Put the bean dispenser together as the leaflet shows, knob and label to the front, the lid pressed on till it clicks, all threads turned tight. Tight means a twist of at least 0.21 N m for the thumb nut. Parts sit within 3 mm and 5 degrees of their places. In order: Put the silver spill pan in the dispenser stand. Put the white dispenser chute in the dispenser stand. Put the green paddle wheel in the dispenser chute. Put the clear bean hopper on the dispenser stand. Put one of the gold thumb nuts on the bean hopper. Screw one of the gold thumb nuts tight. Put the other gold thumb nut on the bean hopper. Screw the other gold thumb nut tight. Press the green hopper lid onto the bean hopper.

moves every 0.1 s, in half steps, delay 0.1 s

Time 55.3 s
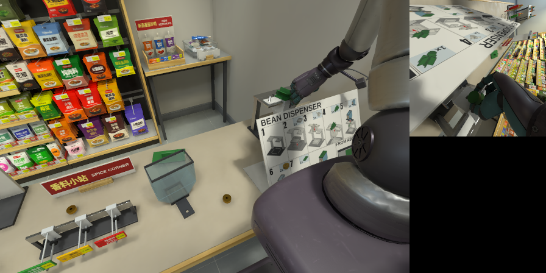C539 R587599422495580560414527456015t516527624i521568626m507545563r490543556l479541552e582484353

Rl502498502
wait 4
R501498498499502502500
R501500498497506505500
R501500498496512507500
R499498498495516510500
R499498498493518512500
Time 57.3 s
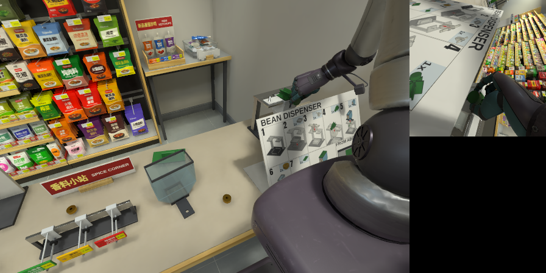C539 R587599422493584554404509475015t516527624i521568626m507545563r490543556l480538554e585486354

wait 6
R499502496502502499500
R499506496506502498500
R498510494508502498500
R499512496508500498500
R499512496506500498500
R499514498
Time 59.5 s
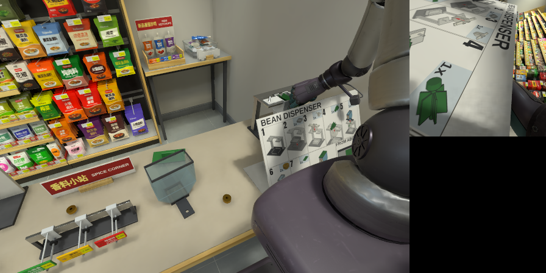C539 R587607421495581558404511476015t516527624i521568626m507545563r490543556l480538554e587490356

R499510498
hold
hold
hold
Rt503524492i499476491l500500501
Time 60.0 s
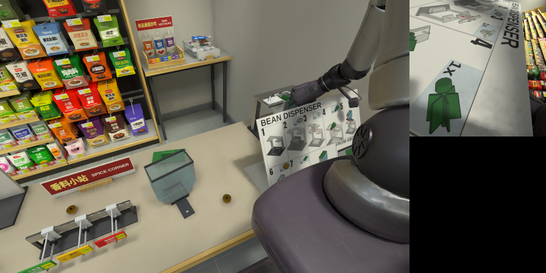C539 R587609421495581558404511476015t516527624i521568626m507545563r490543556l480538554e589491357

Rt501508498i499492498l500500501
Rt500499500i500501500l501500500
Rt500497500i500503500l501500500
Rt500495500i501505500
Rt500491500i498508500m500499505r500498503l500500502
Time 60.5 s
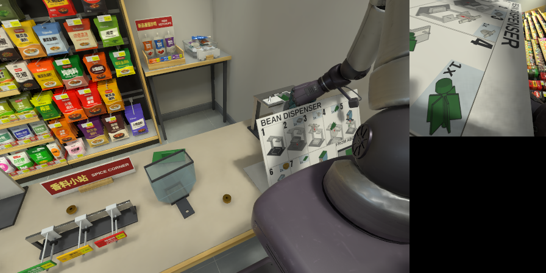C539 R587609421495581558404511476018t515524624i521570626m507545563r490543556l480538554e589491357

Rt500493500i496506500m500498507
Rt500497500i496501500m500498508r500498507l500501504
Ri496498500m500500506r500500504l500500503
Rr500499503l500501503
Rm499501502r500500502
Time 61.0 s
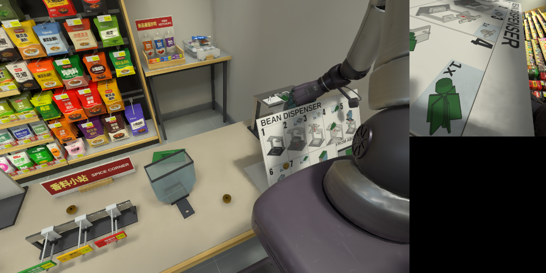C539 R587609421495581558404511476027t515517624i517576626m507543572r490541562l479539558e589491357

hold
R499496496m500500501r500500502
R500478492r500500502
R501456483
R503426474r500500502
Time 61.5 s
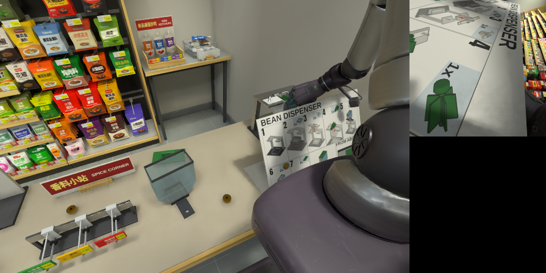C539 R587607421495581558404511476027t515518624i515575626m506544574r490541565l479539559e589490356

R503408468
R501408468
R502422472
R500444479
R502462487
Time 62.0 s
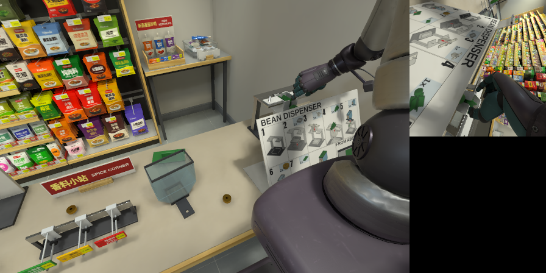C539 R588591415495581558404511476027t515518624i515575626m507544574r490541566l479539559e584480347

hold
R501490496
hold
hold
hold
Ri500501499
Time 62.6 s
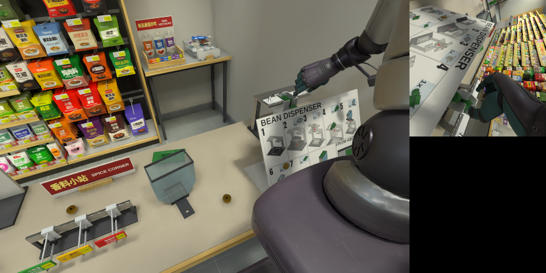C539 R588587415495581558404511476027t515518624i515575626m507544574r490541566l479539559e582477344

Rt499497501i500505501m499500505r500499501
Rt499488501i501514501m499502520r500497512l501498505
Rt500478500i504524500m498523542r498509538l500500526
Rt500475498i503521499m498555545r496544553l497523546
Rt500481497i505517497m499553530r496562542l491557540
Rt500490498i503508498m500537509r499552518l492564517
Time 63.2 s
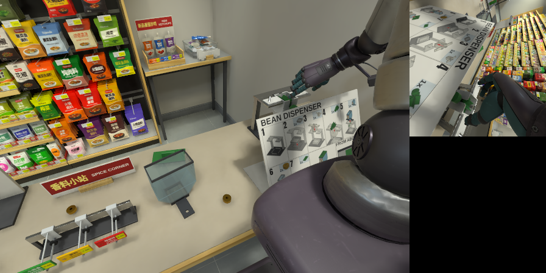C539 R588587415495581558404511476079t515495624i519600626m504577623r487561615l478547598e582477344

Rm500518500r501530501l495543498
Rr501513498l500517494
Rl501506497
Rm500502500r500503499
hold
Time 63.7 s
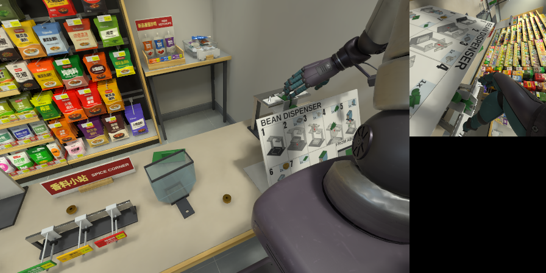C539 R588587415495581558404511476096t515488623i521606624m504606625r487606622l472604603e582477344

hold
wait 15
R478496496495508504500t500508502i500492502m500495500r500495500l500496502
R450492494488518510500
R412486492480530516500t500507501i500493501r500495500
R382484489475540520500m500495500r500495500
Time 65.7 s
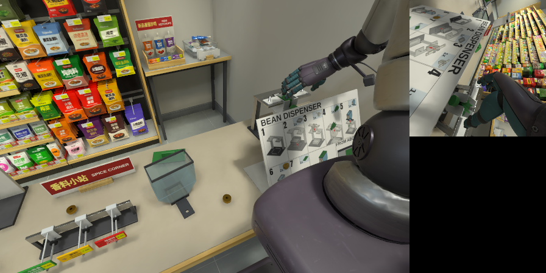C539 R584587414496583555402508481091t515495625i521599626m504602625r488602622l472601604e581476343

R359486483469546524500t500502500i500501500m500499500l500497502e451472469
R346490474468550526500t500509501i500497500m500497500
R343500461471550527500t500499500i500500499m500498500
R344510452472548527500t500498500
R352524437474544524500i500502500
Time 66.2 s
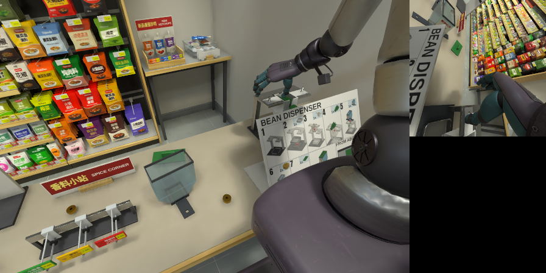C539 R554586410496592538402490515082t515500625i521596625m504598625r488598622l472598606e571471338

R360536427478538523500
R369548416481532520500
R377556409485528519500
R384560403486526517500
R388560397488526516500
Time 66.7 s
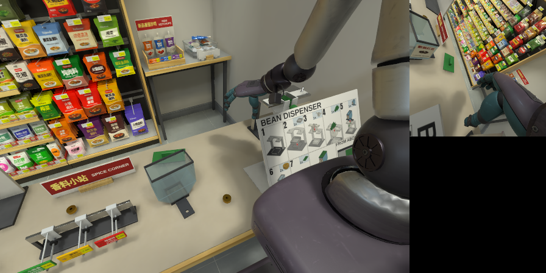C539 R525595394489596526411479541086t515496625i521597626m504597625r488598622l472598606e564470336

R386550396487528514500
R384538397486530515500
R381518400483534513500
R378500403481536514500
R375480408479538514500
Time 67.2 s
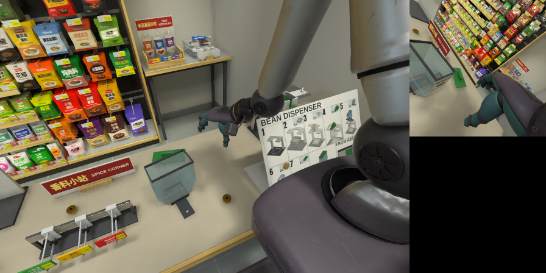C539 R500603373484597518424476561086t515496625i521597626m504597625r488598622l472598606e548474340

R375466410477538515500
R378460413477538513500
R385464421477536513500
R409488437480528510500
R435514457486520508500
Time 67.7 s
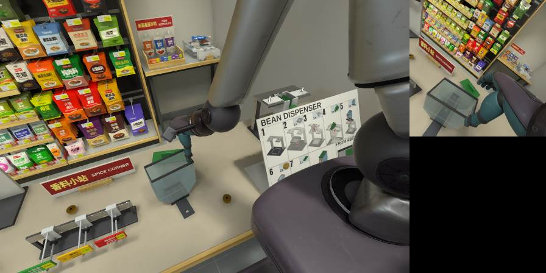C539 R474597356478597509445480581086t515496625i521597626m504597625r488598622l472598606e533470324

R466528477
R485526490
R497516497
hold
R502502499
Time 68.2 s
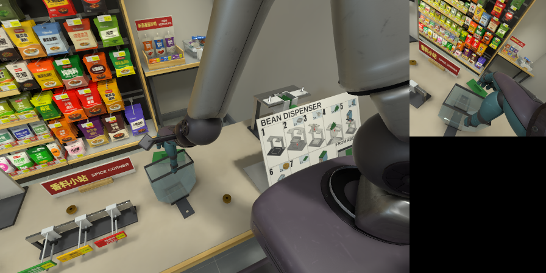C539 R467601352476597505451483585086t515496625i521597626m504597625r488598622l472598606e525473323

hold
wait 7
R506498500
hold
hold
hold
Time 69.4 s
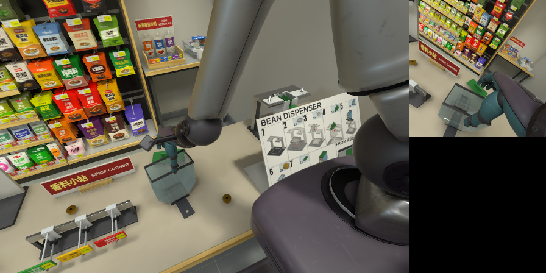C539 R468602352476597505451483585086t515496625i521597626m504597625r488598622l472598606e525474323

hold
R501518502
R501538502
R499552502
R496556501
R496554501
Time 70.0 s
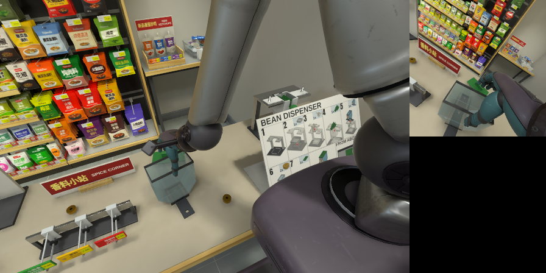C539 R467606352476597505451483585086t515496625i521597626m504597625r488598622l472598606e521477327

R498550501
R498538501
R500528500
hold
hold
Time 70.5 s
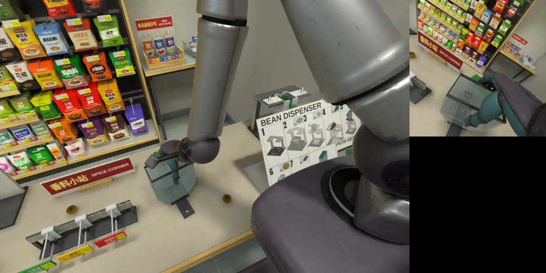C539 R466616353476597506451483585086t515496625i521597626m504597625r488598622l472598606e514486333

hold
hold
Rt500504500i500496500m500495500r500495500l499500500
hold
Rm500495500r500495500
Rt500503500i500497500m500495500r500495500l500499500
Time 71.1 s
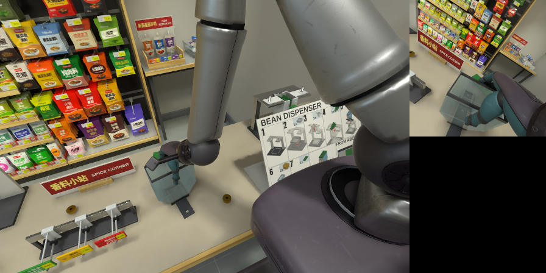C539 R466617353476597506451483585080t515499625i521594626m504594625r488594621l472599605e513486333

Rt500503500i500497500m500495500r500495500
Ri500497500m500495500r500495500
Rt500500499i500497500m500495500r500495500
Rt500498500i500497500m500495500r500495500
Ri500497500m500495500r500495500
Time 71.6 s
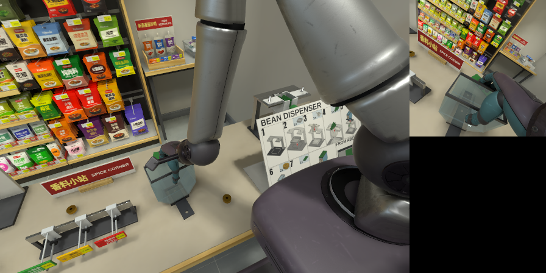C539 R466617353476597506451483585072t515501625i521590626m504587625r488587621l473597606e513486333

Ri500497500m500495500r500495500
Ri500497500m500500499r500495500
Rt500499500i500497500m500501500r500501500
Ri500496500
R502500499
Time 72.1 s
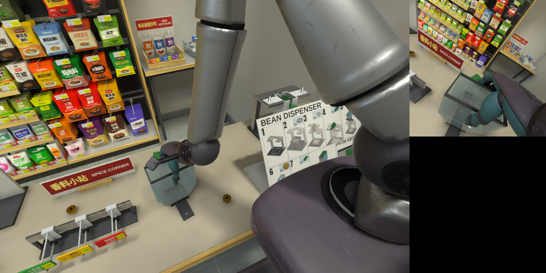C539 R466617353476597506451483585071t515498625i521585626m504584625r488582622l473596607e513486333

Ri500496500
Rt500501500i500501500l499499501
Rt500511501i500496499m500497499r500499500
Rt500522501i500491499m500494499r500497500l499498501
Rt501528500i500487499m500493499l499500500
Rr500497500
Rt500526499i500486499m500492499r500496500l500498501
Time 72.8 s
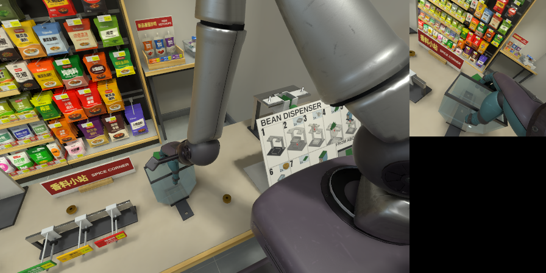C539 R466617353476597505451483585066t516502625i521583625m504583625r488583622l472595607e513487333

Rl501497501
hold
Rl500499500
Rl500496501
hold
Rt498526499
Ri500488499l500496501
hold
hold
Rl501496501
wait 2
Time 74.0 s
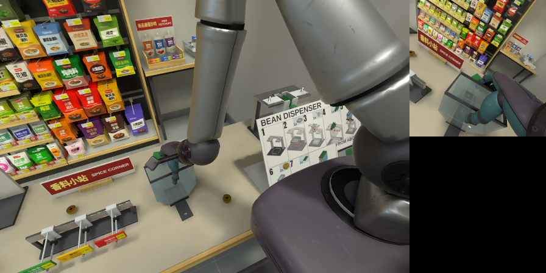C539 R466617353476597505451483585066t517502625i521582626m504582625r488582622l473588609e513486333

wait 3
R506478500
R511456503502502499500
R522432512502504499500
R538418522502506499500
R561410543506510498500
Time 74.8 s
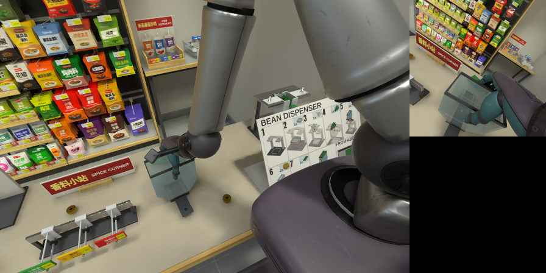C539 R468610354477597506452483586066t517501625i521582626m504582625r488582622l473587609e517482330

R582406559508516498500
R598402569510520497500
R604400576510522497500
R606402577510522497500
R609406579510524497500
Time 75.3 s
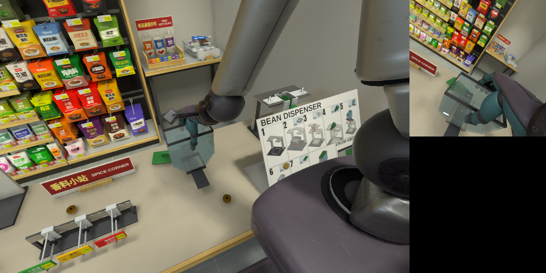C539 R485591367479597514462479590066t517501625i521582626m504582625r488582622l473587609e536467319

R611410580508530498500
R615414579506536498500
R617420580504542501500
R620426581505546503500
R624432582503552503500
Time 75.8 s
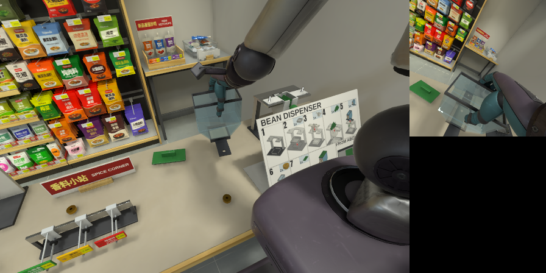C539 R508573384485596523484475595066t517501625i521582626m504582625r488582622l473587609e553460305

R627438584502556506500
R629444583500562506500
R631450582500566508500
R631454584500570508500
R633456584498572509500
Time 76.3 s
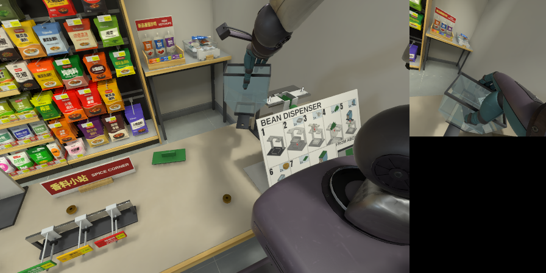C539 R535561402491595528525475593066t517501625i521582626m504582625r488582622l473587609e558459300

R634460586498572509500
R632466588496570507500
R631474591496570507500
R630482593493568506500
R625490592493566504500
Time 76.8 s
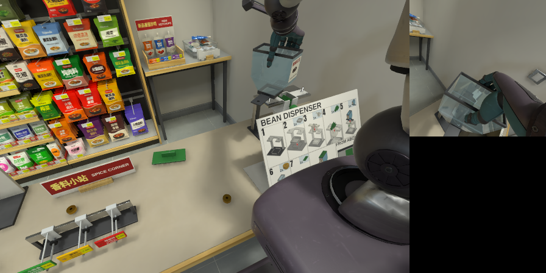C539 R562555420501596528569479569065t517501625i521582626m504582625r488582622l473587609e554461310

R615498585495560504500
R588514566497546503500
R561528545499530502500
R533532521498516501500
R517526508
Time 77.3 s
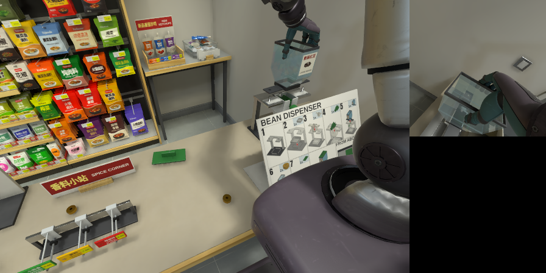C539 R582557435507597523589483542065t517501625i521582626m504582625r488582622l473587609e550468330

R504514501
hold
hold
hold
R501498498
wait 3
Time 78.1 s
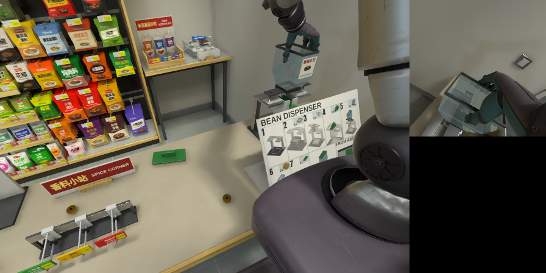C539 R583560436508597523590483541065t517501625i521582626m504582625r488582622l473587609e550470334

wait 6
R499498496
hold
hold
hold
hold
R502500499
R502504499
R502508499499502502500
R502510499
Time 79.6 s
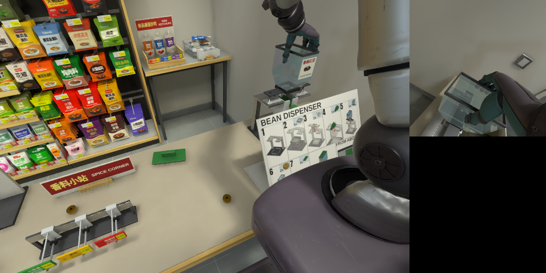C539 R582560435508597523590483541065t517501625i521582626m504582625r488582622l473587609e549470334

R501512498
R501512498
R501512498e488506508
R501512498e488506508
R501498498e502500501
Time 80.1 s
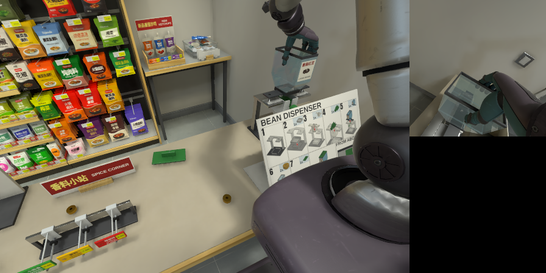C539 R583563436507597522590484540066t517501625i521582626m504582625r488582622l473587609e549471335

hold
hold
R499496496
hold
hold
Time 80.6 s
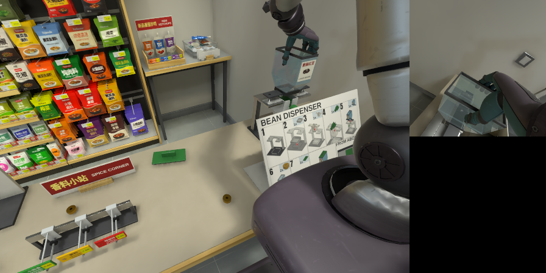C539 R583563436507597522590485540065t517502625i521582626m504582625r488582622l473587609e550471335

R501492498
R501486498
R501486498
hold
R501494498
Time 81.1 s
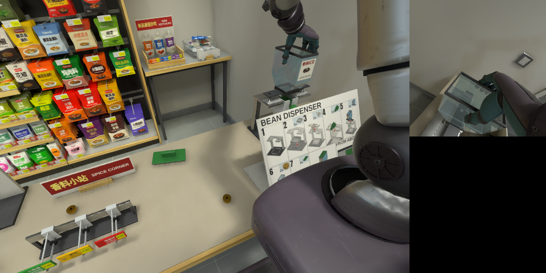C539 R583561435507597522590484540065t517501625i521582626m504582625r488582622l473587609e550470335

hold
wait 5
R501500498
R503504497499498498500
R503508497
R503510497
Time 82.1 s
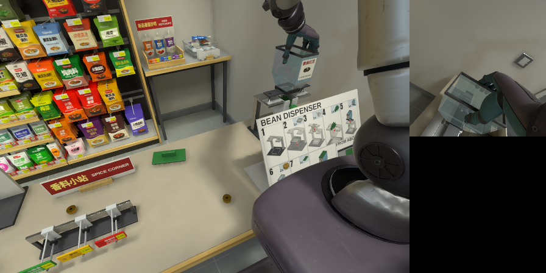C539 R583561435507597522590484540065t517501625i521582626m504582625r488582622l473587609e550470335

R501510498
R501510498
R501510498
R501510498
R501510498
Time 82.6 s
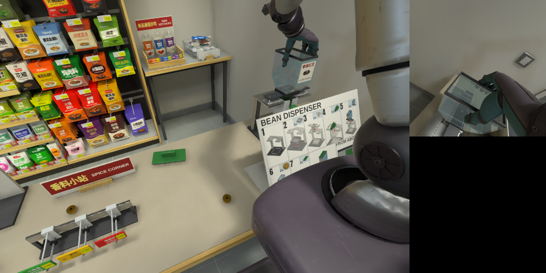C539 R583564435508597522590484541065t517501625i521582626m504582625r488582622l473587609e549471336

R501510498
R501510498
R501510498
R501510498
R501510498
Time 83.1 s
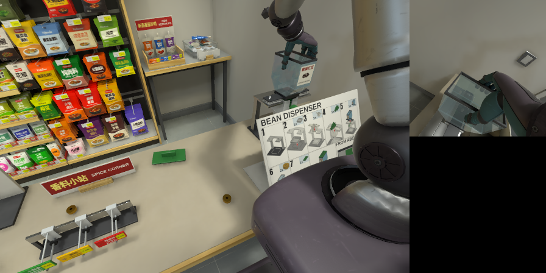C539 R583567435508597522590484541065t517501625i521582626m504582625r488582622l473587609e549472337

R501508498
hold
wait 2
R501500498t498513501i500494500m500496500r500499500l500500501
Rt500499500i500499500m500499500r500499500
Rt500498500i500502500m500502500r500502500l501499500
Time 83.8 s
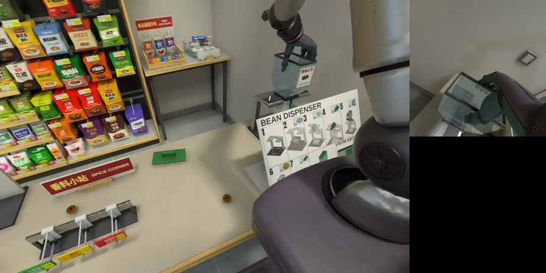C539 R583568435508597522590484541066t517501625i521582626m504582625r488582622l473589609e548472338

Rt500497500i500505500m500505500r500505500l501501500
Rt499495500i500513500m500513500r500513500l500506498
Rt498494499m500512500r500513500l499508497
Rt498497500l499508497
Rl499503499
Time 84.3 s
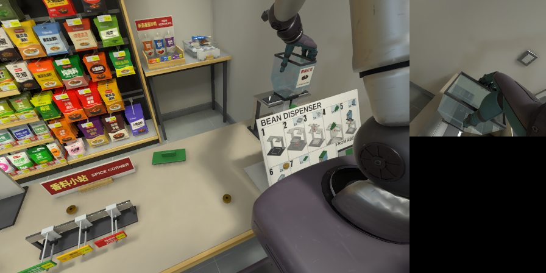C539 R583568435508597522590484541086t516493625i521595626m504594625r488594622l473594607e548472338

Rt499503500
Rt500504500
hold
Rt500503500
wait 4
R501490498
R501476496
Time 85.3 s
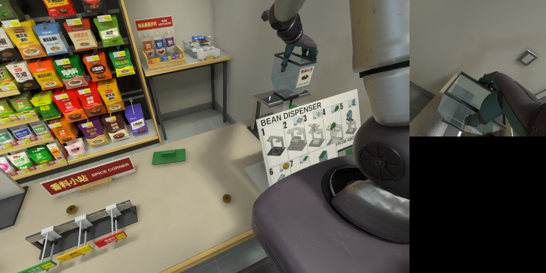C539 R583568435508597522590484541082t515498625i521595626m504595625r488596622l472597606e548472338

R500456494
R499438490
R499434490
R498440492
R498456494
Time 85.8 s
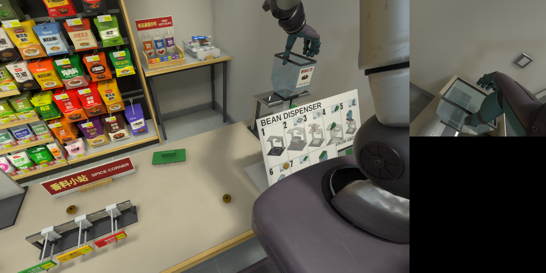C539 R583560434508597522590484541082t515498625i521595626m504595625r488596622l472597606e551469333

R499470496
R501480496
hold
hold
hold
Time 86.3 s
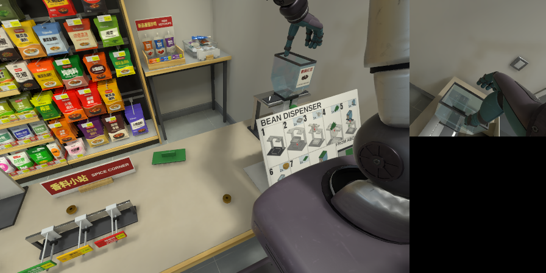C539 R582553434508597522590484541082t515498625i521595626m504595625r488596622l472597606e552467330

hold
Rm500499500
Rt500497500i498503500m500486498r500493500l500498501
Rt500494499i496507499m501461482r500466491l502480504
Rt500491499i495509499m502455463r502447468l506452493
Rt500492498i496507498m502464458r502455451l507444467
Rt500495499m502485470r502478458l504465451
